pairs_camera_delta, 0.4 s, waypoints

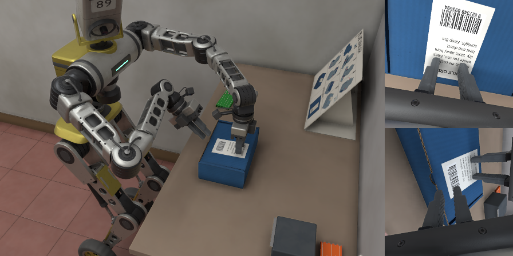R 42 20 1361, 68 69 27, 67 -42 -62, 16. L 161 64 1347, 1 78 63, 32 -60 74, 30. Base. Camera 985, -1 -78 -63

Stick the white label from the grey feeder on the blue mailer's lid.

R: position x=+0 y=+0 z=+0 rotation rx=-0.1 ry=+0.0 rz=+0.1 | L: position x=-19 y=+0 z=+8 rotation rx=-0.1 ry=-0.1 rz=+0.1 | base forward=+0 left=+0 turn_left=+0.0
